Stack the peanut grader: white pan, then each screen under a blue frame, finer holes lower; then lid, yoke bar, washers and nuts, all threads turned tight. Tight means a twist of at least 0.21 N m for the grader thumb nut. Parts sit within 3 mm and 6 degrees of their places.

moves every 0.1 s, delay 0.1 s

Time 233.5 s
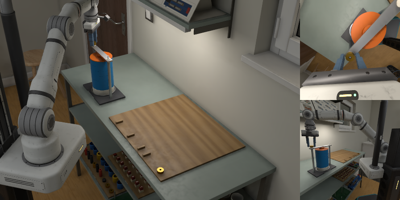C533 R425712713500600500496500400035e406652622

R500500500500441500500
R500499500500441500500
R500499500501441499500
R500500500501453500500
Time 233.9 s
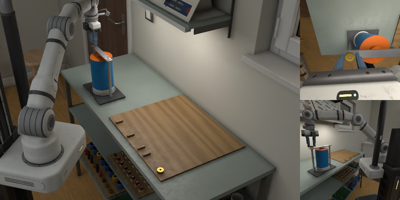C533 R425712713500600500563500422035e406652622

R500500500500475500500
R500500500500492500500
hold
R500500499500500500465
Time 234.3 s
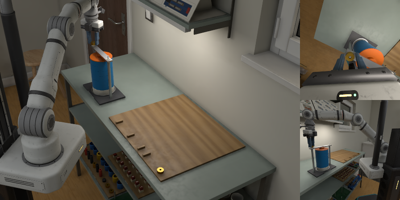C533 R425712714500600500590500456035e406652622

hold
hold
hold
hold
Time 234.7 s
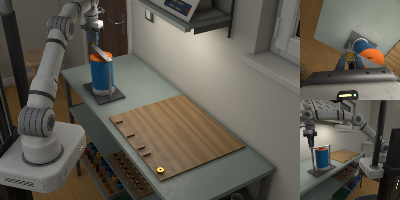C533 R425712713500600500590500456027e406652622

hold
R500499500500513500500
R500499500500535500500
R500499500500552500500
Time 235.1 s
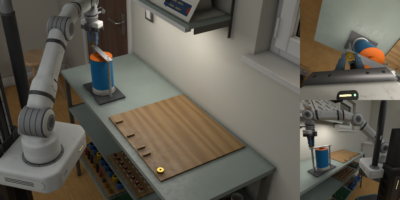C533 R425712713500600500584500446027e406652622

R500499500500558500500
R500499500500559501500
R500499500500559501500
R500499500500559501500
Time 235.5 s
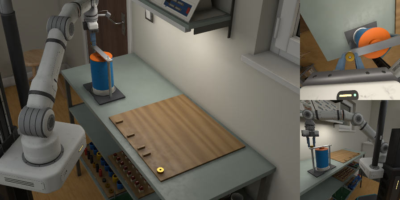C533 R425712713500600500510500400027e406652622

R500499500500559501500
R500499500500560501500
R500499500500560501500
R500499500500560501500
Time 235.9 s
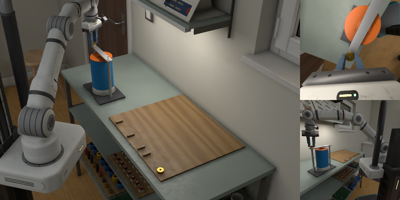C533 R425712714500600500442500419027e406652622

R500499500500559501500
R500499499499559501500
R500500499499559501500
R500500499500559501500
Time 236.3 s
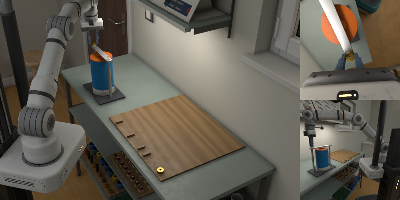C533 R425712714501600500401501487027e406652622

R500499499500560501500
R500499499500560501500
R500499499500559501500
R500499499500559501500
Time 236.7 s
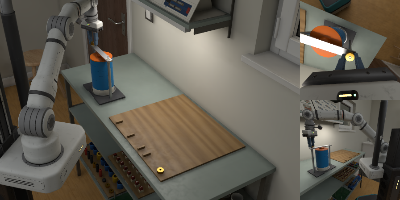C533 R425712714501600500430501572027e406652622

R500499499500559501500
R500500500500560501500
R500500500501560501500
R500500500501559501500
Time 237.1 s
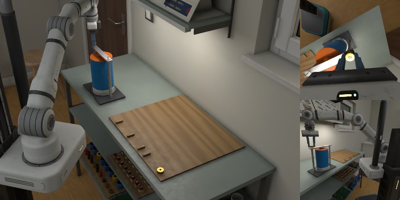C533 R425713713501600499505501600027e406652623

R500500500501559501500
R500500500500559501500
R500500500500560501500
R500500500500560500500
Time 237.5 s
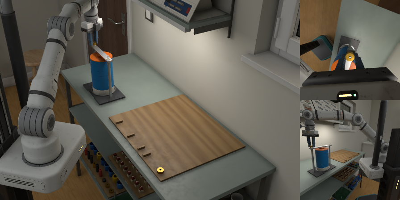C533 R425713713500600499570500572027e406652622

R500499500500559501500
R500499500500547501500
R500499500500525500500
R500499500500508500500
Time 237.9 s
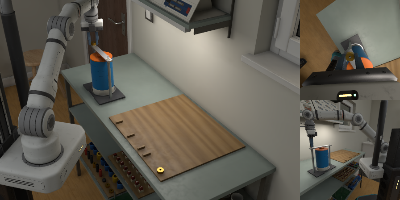C533 R425713713500600500600500507027e406652622

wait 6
R500498500
hold
hold
R500498500500500500510
R500498500500500500508
hold
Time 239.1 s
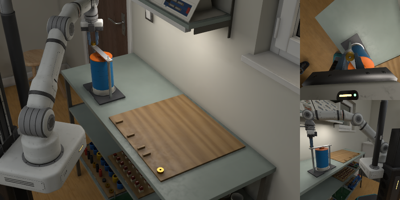C533 R425713713500600500600500506027e406652622

hold
R500501500500487500500
R500501500500466500500
R500500500500448500500
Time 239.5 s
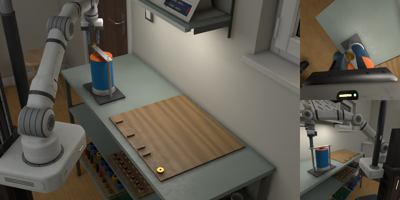C533 R425712713500600500599500511035e406652622

R500500500500442500500
R500500500500441500500
R500500499500441499500
R500500499500440499500
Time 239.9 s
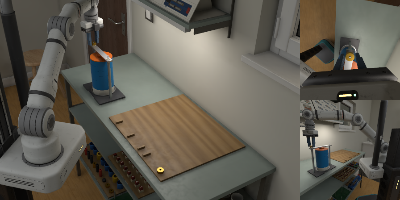C533 R425712714500600500565500576035e406652622

R500500500500440500500
R500500500500441500500
R500500500500441500500
R500499500501441500500
